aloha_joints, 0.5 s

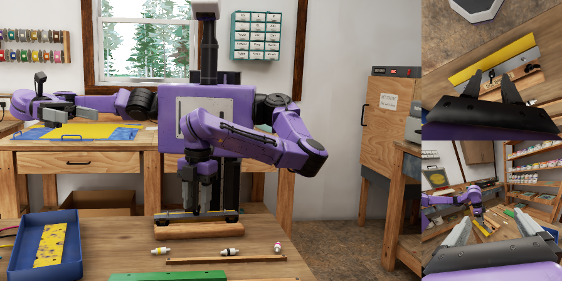R joints 135 93 50 110 154 64 -100, 482 -267 274, 32 95 -7, 95 -31 5, 94. L joints 66 23 117 98 16 140 172, 480 50 54, 0 0 -100, 36 93 0, 43. Torso joints 648. Camera 1385 232 413, -97 -16 -20, -17 99 2
[1.156, 0.398, 2.038, 1.716, 0.283, 2.436, 3.007, 0.46, 2.354, 1.619, 0.879, 1.917, 2.682, 1.115, -1.752, 1.00, 0.648]

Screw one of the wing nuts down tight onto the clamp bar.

[1.170, 0.402, 2.020, 1.718, 0.304, 2.418, 2.937, 0.03, 2.354, 1.619, 0.879, 1.917, 2.682, 1.115, -1.752, 1.00, 0.648]
